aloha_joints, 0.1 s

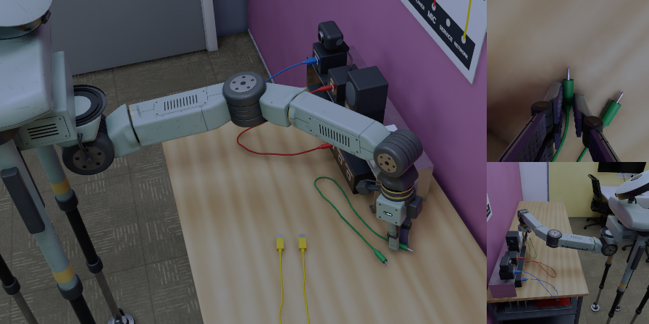R joints -2 97 87 59 86 90 170, 823 -324 20, 7 -8 -99, -74 -68 0, 11. Torso joints 579. Base. Camera 388 -1043 1081, 12 69 -71, 97 -23 -6
[-0.038, 1.695, 1.524, 1.035, 1.505, 1.567, 2.968, 0.09, 0.579, 0.000, 0.000, 0.000]

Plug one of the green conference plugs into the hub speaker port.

[-0.035, 1.707, 1.517, 1.027, 1.498, 1.580, 2.971, 0.00, 0.579, 0.000, 0.000, 0.000]
